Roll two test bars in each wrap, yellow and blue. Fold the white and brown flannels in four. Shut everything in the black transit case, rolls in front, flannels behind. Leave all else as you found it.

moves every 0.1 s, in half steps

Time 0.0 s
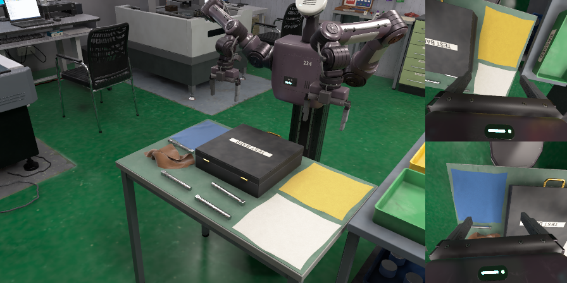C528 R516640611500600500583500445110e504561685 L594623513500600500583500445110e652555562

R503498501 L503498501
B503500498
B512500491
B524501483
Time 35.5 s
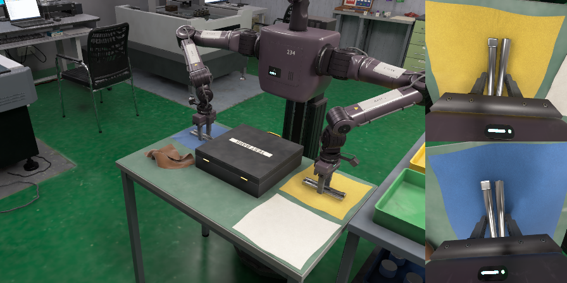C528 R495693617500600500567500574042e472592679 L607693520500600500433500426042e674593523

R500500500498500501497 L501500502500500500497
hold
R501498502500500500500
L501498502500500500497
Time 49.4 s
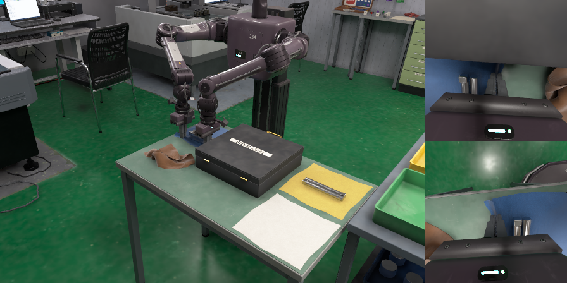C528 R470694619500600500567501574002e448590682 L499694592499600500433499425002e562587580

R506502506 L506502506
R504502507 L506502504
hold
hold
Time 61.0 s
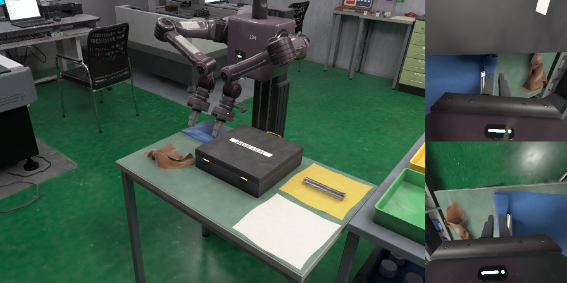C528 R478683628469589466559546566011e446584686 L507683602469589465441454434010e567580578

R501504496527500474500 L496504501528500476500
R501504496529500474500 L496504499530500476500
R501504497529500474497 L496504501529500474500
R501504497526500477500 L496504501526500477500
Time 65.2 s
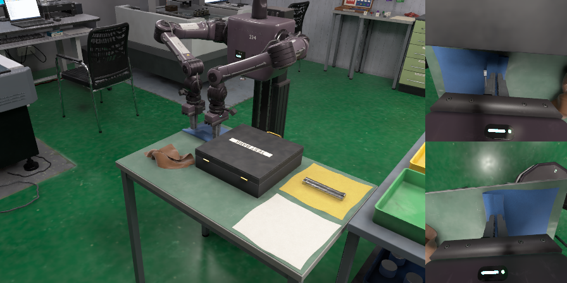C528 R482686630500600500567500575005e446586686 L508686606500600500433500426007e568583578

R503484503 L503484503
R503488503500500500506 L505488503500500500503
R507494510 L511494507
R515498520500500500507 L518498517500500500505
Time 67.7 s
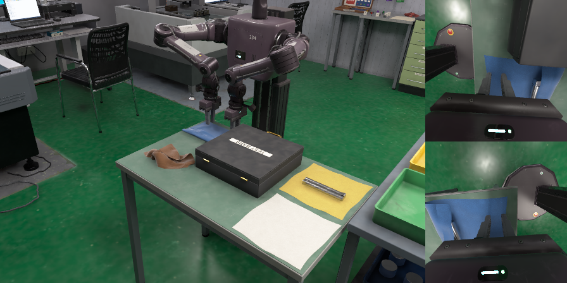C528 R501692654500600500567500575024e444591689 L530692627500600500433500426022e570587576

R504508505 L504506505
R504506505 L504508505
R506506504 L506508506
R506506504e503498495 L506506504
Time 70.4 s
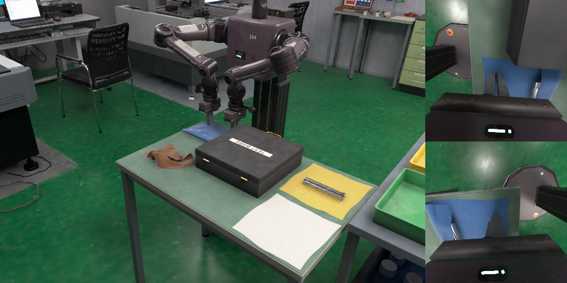C528 R500693653500600501567500575006e445591688 L530692626500600500433500426012e570588576

R500490500 L501490502
R500494500500500500517 L497494499498500501513
R497494497 L496496495
R496494495500500500520 L496496495500500500512
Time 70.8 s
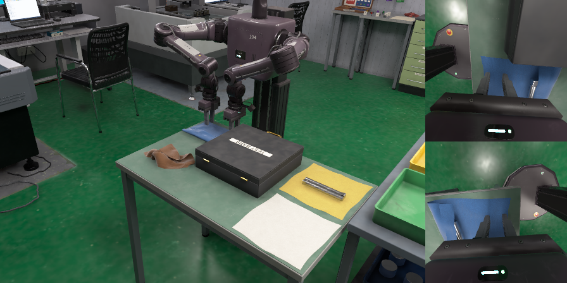C528 R499691652500600500567500575034e444590689 L529691626500600500433500426034e570587576

R496496495 L496496495
R497498497500500500506 L494496496500500500505
R497498497 L497496497
R497498499 L497496499
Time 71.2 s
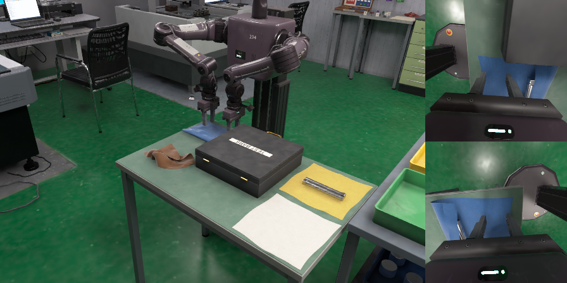C528 R498691651500600500566500575045e444590689 L528691625500600500433500426044e571586576

L500498500
R500498500
hold
hold
R503504503 L503504503
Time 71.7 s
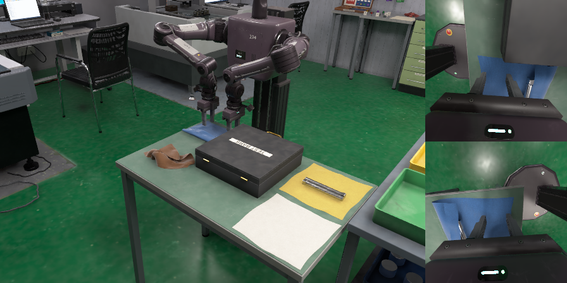C528 R498691651500600500567500575045e444590689 L528691624500600500433500426044e571586576

R504508505500500500497 L504508505500500500497
R504510507 L506510506
R504510507 L506510506
R506510504 L504510507
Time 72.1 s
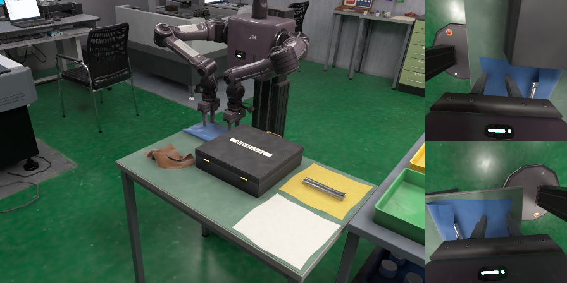C528 R499693652500600500567500575042e444591689 L529693626500600500433500426041e570588576

R505508503 L504508507
R503506503 L504506505
R503504503500500500497
L503504501500500500497
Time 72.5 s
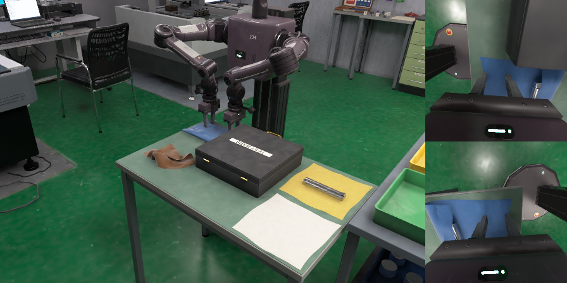C528 R499694652500600500567500575039e444592688 L529694626500600500433500426041e570589576

hold
hold
L503504501500500500509
hold
R501504504500500500503
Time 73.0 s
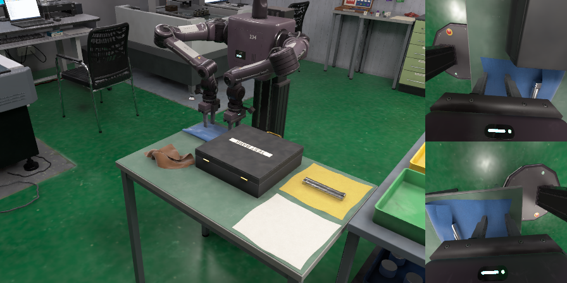C528 R499694652500600500567500575039e444592688 L529694626500600500433500426038e570589576

hold
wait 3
R501504502500500500497
hold
hold
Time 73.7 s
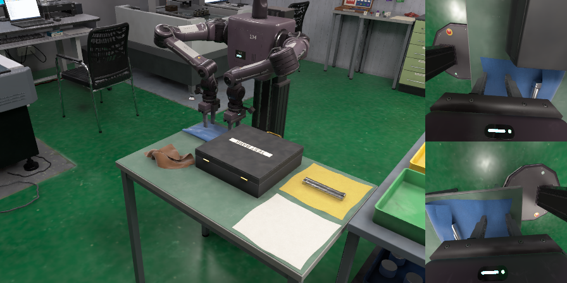C528 R499694652500600500567500575042e444592689 L529694626500600500433500426040e570589576

R501504502500500500493 L503504501500500500495
L502504499
hold
hold
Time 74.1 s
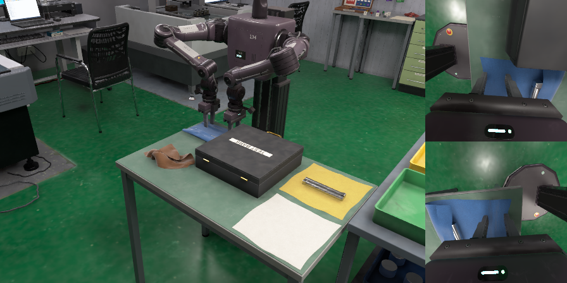C528 R499694652500600500567500575035e444592689 L529694626500600500433500426038e570589576

hold
hold
R501504502500500500497 L500504500498500501496
R500504500 L499504498
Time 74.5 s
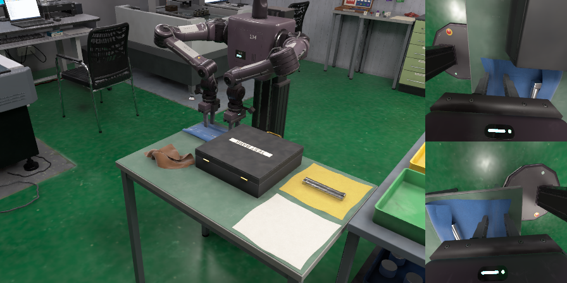C528 R499694652500600500567500575035e444592689 L529694626500600500433500426032e570589576

R497504499500500500492 L499504498500500500496
L497504497
R497504499500500500492 L497504497500500500495
R497504499 L499504496
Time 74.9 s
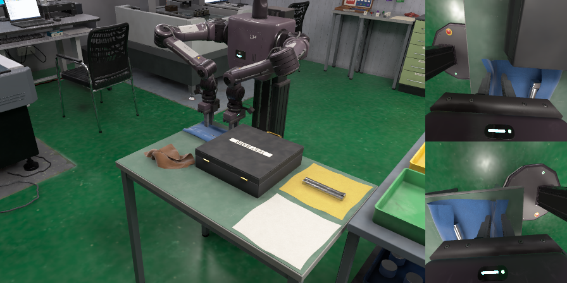C528 R499694652500600500567500575023e444592689 L529694626500600500433500426023e570589576

R497504497501500502497 L499504496498500501497
L499504496
R497504499500500500495 L499504496500500500495
R497504497 L496504495
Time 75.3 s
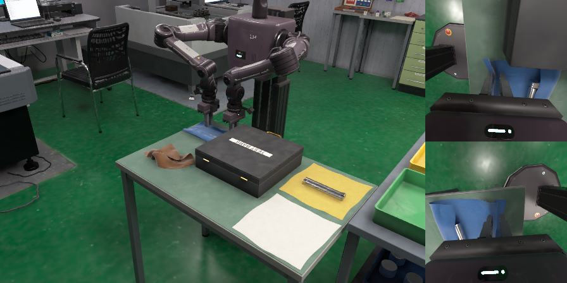C528 R498694651500600500567500575015e444592688 L528694625500600500433500426015e570589576

R497504497498500501497 L497504497500500500496
L499504496
R497504499500500500497 L499504496498500501497
R497504497 L497504497
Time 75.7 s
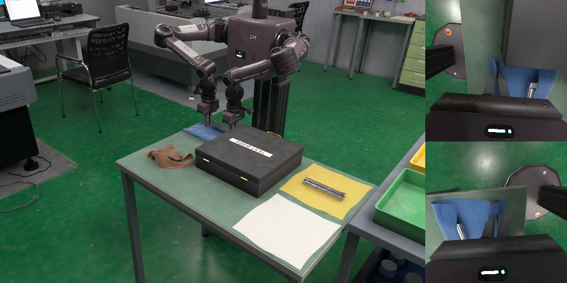C528 R498694651500600500566500575009e444592689 L528694624500600500433500426007e570589576

R497504499500502500497 L497504497500500500497
R497504499
R497504499500500500495 L499504496
R497504499 L498504494
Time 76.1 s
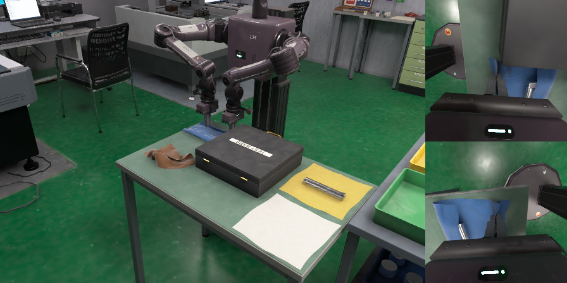C528 R497694650500600500567500574002e444592689 L527694624500600501433501426002e570589576

hold
R498504501
hold
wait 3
R498494501 L499494498
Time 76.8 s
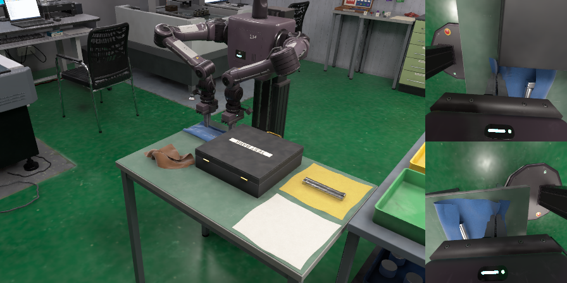C528 R497694650500600500567500574002e444592689 L527694624500600501433500426002e570589576

R497484499 L499484496
R497474497 L496474495
R497470497e500476500 L497470497e504474501
R496470495 L494470496
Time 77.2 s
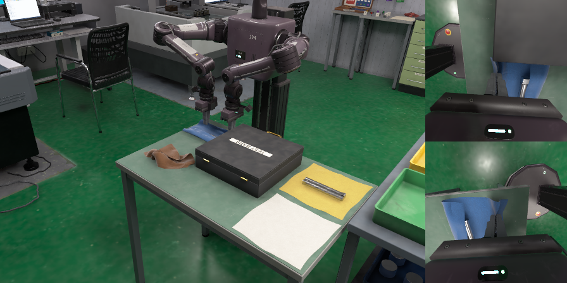C528 R496689649500600500567500574002e444589690 L526689622500600500433500426002e571585576

R494472494 L494472494
R493474492 L493474490
R490476489502500499500 L491476490
R487476487 L487476487501500497500
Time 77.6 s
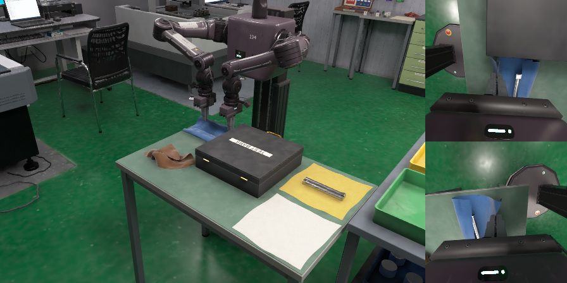C528 R494683646500600500567499574002e444585691 L524683620500600500433500426002e573581576

R487478485504500499500 L487478485503500497500
R487480485503500497500 L487480485
R487482485e506478498 L487482485501500497500
R484484484501500497500e509468495 L484484484503500497500
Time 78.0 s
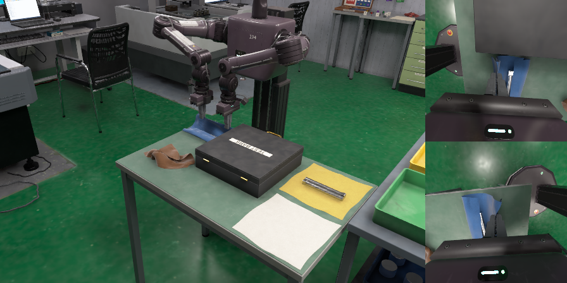C528 R491679643502600502567497574002e444581691 L521679617502600502433503426002e573579576

R484486482e508476493 L484488482
R484490482504500499500 L486490482502500499500
R484492482504500499500 L484490482501500497500
R483492480501500497500 L483492480501500497500
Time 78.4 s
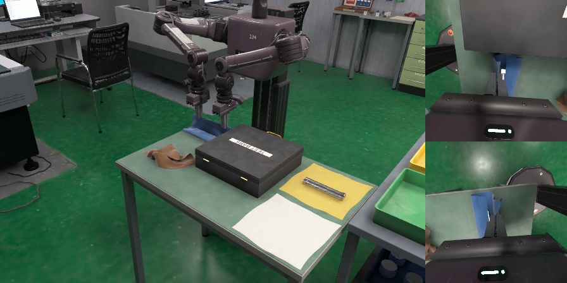C528 R487677639503600505567494574002e445578690 L517677612504600504433506426002e573578577

R484494482501500497500 L484494482502500499500
R484498482 L484498482502500499500
R484500484502500499500 L484500482501500497500
R484504484501500497500 L484504484503500497500
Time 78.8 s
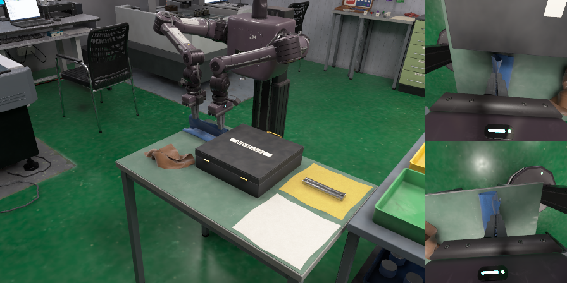C528 R484676635505600506567493574002e446578689 L514676608505600506433507426002e572578577

R484506484501500497500 L484506484
R486506483504500499500 L486508483502500499500
R487508485 L486508483
R487510485501500497500 L487508485501500497500
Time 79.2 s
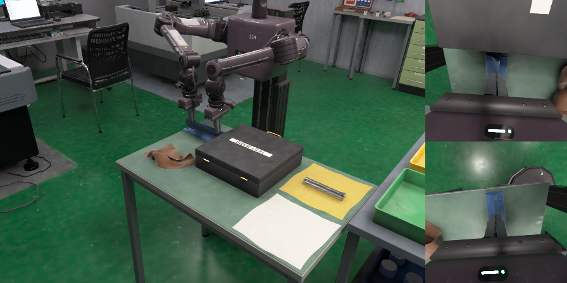C528 R480678630506599508566490574002e447579686 L510678604506600508433510426002e569579578

R487510487501500497500 L487510487
R487512487501500497500 L488514489502500499500
R490516489501500497500 L490516489504500499500
R490518489 L490516489
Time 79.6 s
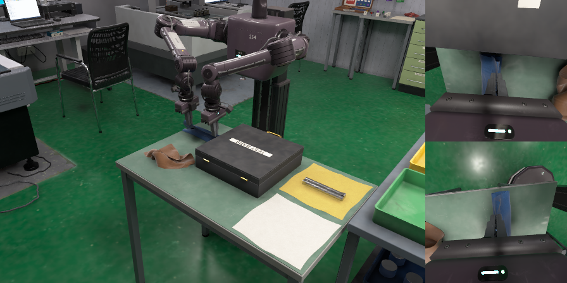C528 R477681627509599509566487574002e447581684 L507681601508599510433513426002e567581578

R490516489502500499500 L490516489501500497500
R491514490504500499500 L491514490501500497500e480504509
R491514492503500497500 L493514492501500497500
R494514494 L493512492502500499500
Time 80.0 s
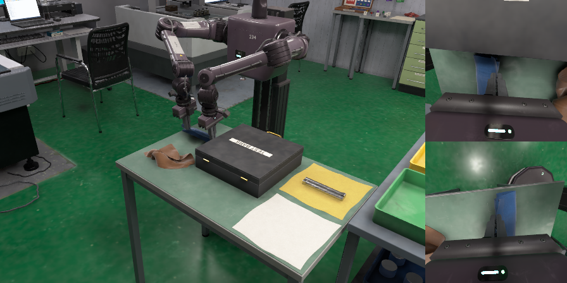C528 R474685625510599511566485574002e449583681 L505685598510599511434515427002e563582580

R494512494502500499500 L494512494504500499500
R493510492502500499500 L494512494
R493510492e512504484 L493510492501500497500
R493508492 L493508492
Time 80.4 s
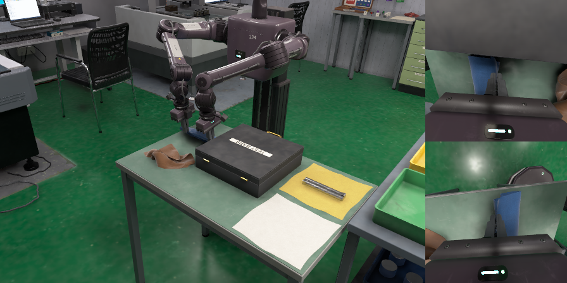C528 R473688623511599513566483574002e450585679 L503688597511598513434517427002e561584581

R491506490500502500500 L493508490
R491506490 L491506490
R491506490 L491506490
R491506492 L493506490
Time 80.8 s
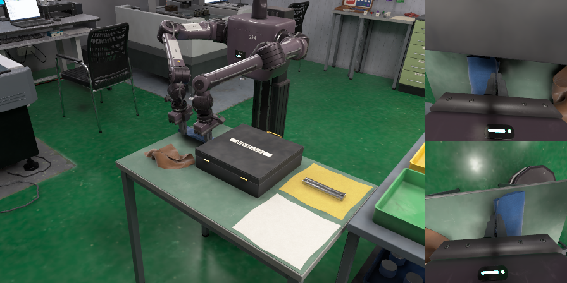C528 R470689620511599513566483573002e452586677 L501689594512598513434518427002e558586582

R494504494 L493504492
R494502494 L494502494
R497502497 L497500497
R499500498
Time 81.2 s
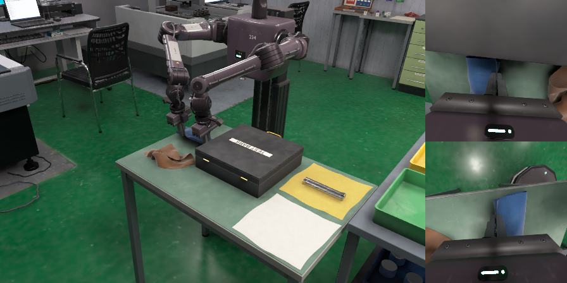C528 R469690619511599513566483573002e453587676 L499690592512598513434518427002e557586583

hold
R501498502
hold
hold
R501498502500500500524 L500500500500500500524
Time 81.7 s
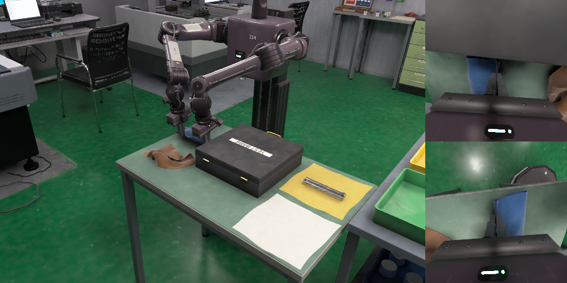C528 R469690619511599513566483573002e453587676 L499690592512598513434518427002e557586583

hold
hold
L503498501
hold
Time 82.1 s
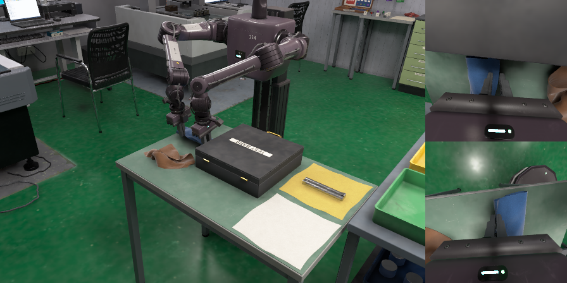C528 R469690619511599513566483573002e453587676 L499690592512598513434518427022e557587583

hold
hold
hold
hold
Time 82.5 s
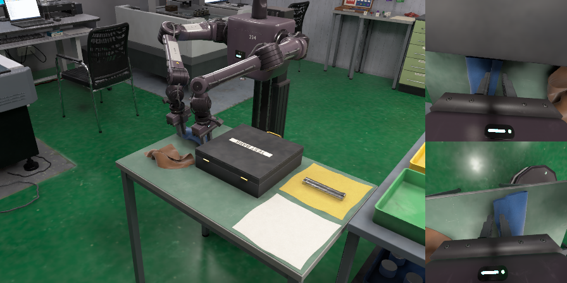C528 R469690619511599513566483573022e453587676 L499690592512598513434518427026e557587583

hold
hold
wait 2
R500494500 L501494502
R500490500 L500490500
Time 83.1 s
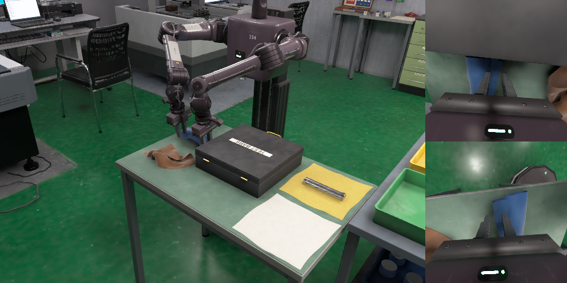C528 R469690618511599513566483573026e453586676 L499690592512598513434518427026e557586583

R499484498 L499484498
R497478497 L497478497
R496476495 L497476497
R497478497 L497476497
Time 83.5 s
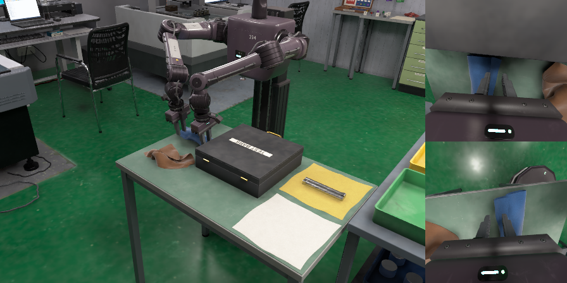C528 R468686617511599513566483573026e453584676 L498686591512598513434518427026e557584583

R497482499 L497482497
R497486499 L497488499
L500494500
hold
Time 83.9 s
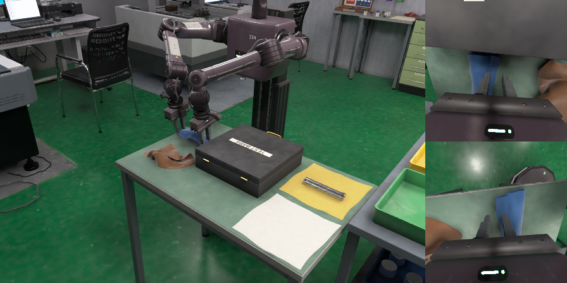C528 R467683617511599513566483573026e453583676 L497683590512598513434518427026e557583583

L503498501
hold
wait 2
R499498504 L506500500497500503506
R497496509500500500505 L511500496494500506513
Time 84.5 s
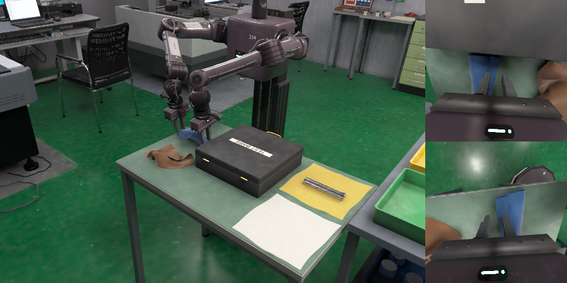C528 R467683617511599513566483573026e453583676 L498683590510599512434516427026e558583583

R492494515498500501500 L515500495492500507500
R489494518497500503510 L516502497492500507521
R485492524495500504500 L514504498490500509500
R484490528495500504517 L513504496490500509506
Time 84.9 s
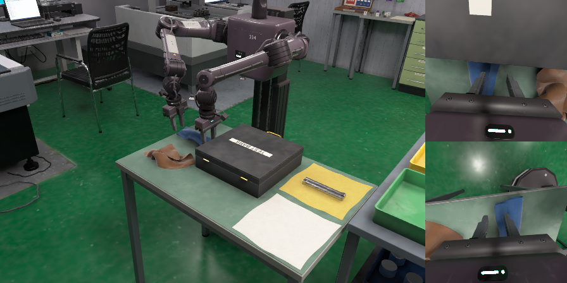C528 R464682621509599510566486573042e450582681 L501684589504600505433506426053e564582580

R481490531496500506500 L513502496492500507500e517496493
R479490532496500506506 L511502496494500506500e510494497
R477490533495500504500 L510504497495500504500
R476490535495500504506 L506506500497500503500
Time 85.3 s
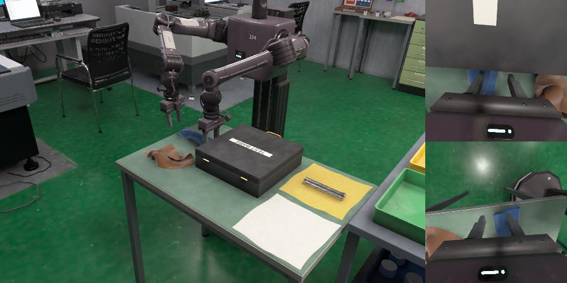C528 R459680628506600506567491574055e445579689 L503685588500600500433501426053e568581578

R476490535496500506500 L504506501
R478492535496500506505 L503510501500500500503
R481490531495500504500 L503512501
R484490528495500504504 L503512501
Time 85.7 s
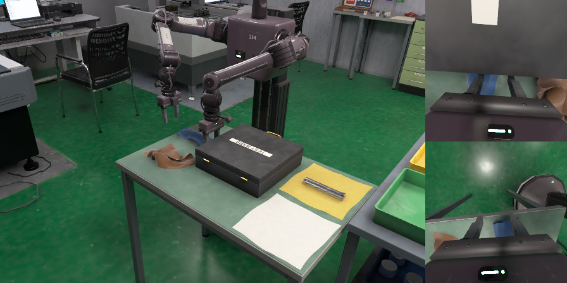C528 R454678635502600502567497574064e441578699 L503688588500600500433500426055e568582578

R485492524495500504500 L503512501
R487494519497500503500 L501512502
R492494513 L501510502
R497496509501500502500 L502506499
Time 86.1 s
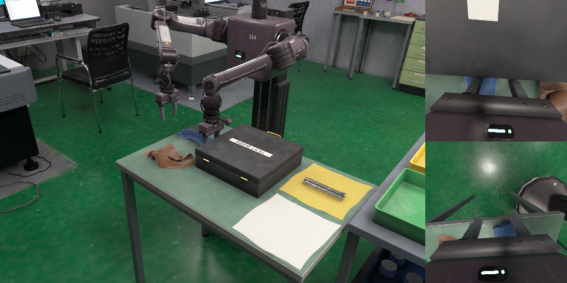C528 R451677639500600500567500574064e440577705 L503690588500600500433500426056e567584578

R500498506
hold
hold
L500498500
L497498497
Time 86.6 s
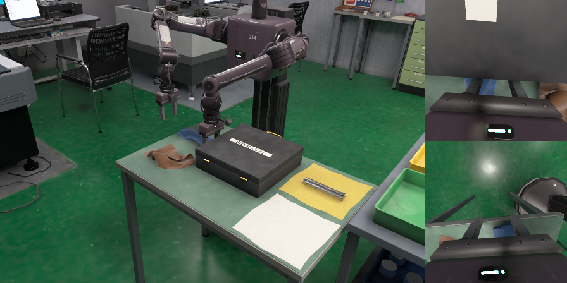C528 R451677639500600501567500574064e440577706 L503690588500600500433500426056e567584578

L496498495
L496500495
L496500493
L494500494
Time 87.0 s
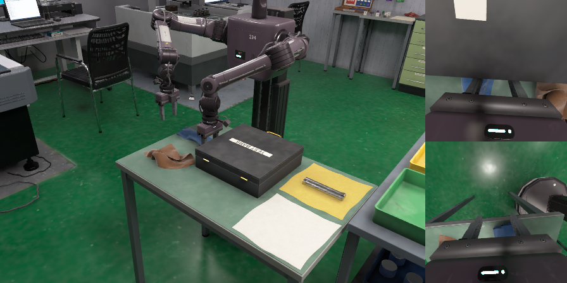C528 R451677639500600501567500574064e440577706 L501691586500600500433500426056e566584578

L494500494
L493500492
L493498492
L494500494500500500497
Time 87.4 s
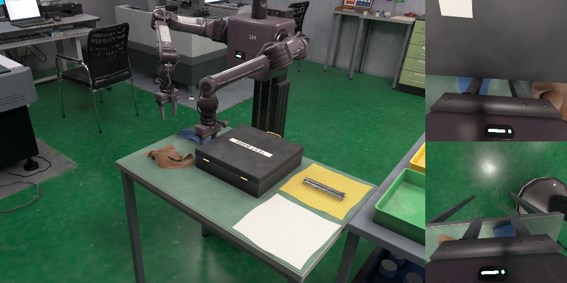C528 R451677639500600501567500574064e440577706 L499691584500600500433500426056e565585579

L493500492500500500497
L493500492500500500495
L491500490
L491500490
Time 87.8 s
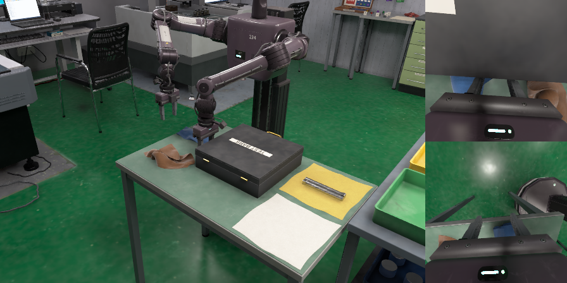C528 R451677639500600501567500574064e440577706 L497691582500600500433500426051e563585580

L491500490
L491502492498500501495
L491502492
L494500494
